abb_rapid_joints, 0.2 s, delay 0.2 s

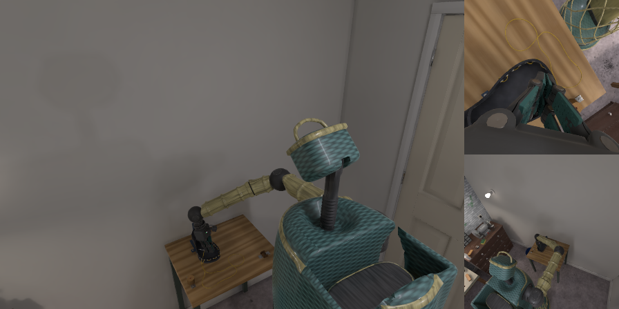R joints 85 0 69 74 99 81 29, 702 192 131, -19 -16 -97, -67 74 1, 1. Torso joints 795. Camera -470 522 1313, 82 -35 -45, -42 -91 -5
MoveAbsJ [85.3,0.4,69.3,73.8,99.3,81.1,29.5], vmax, fine, tool0;
g_MoveTo 1.3;
Set_torso [795.0];

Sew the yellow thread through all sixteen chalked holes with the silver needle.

MoveAbsJ [87.1,0.8,67.0,76.6,93.2,80.2,2.1], vmax, fine, tool0;
g_MoveTo 0.0;
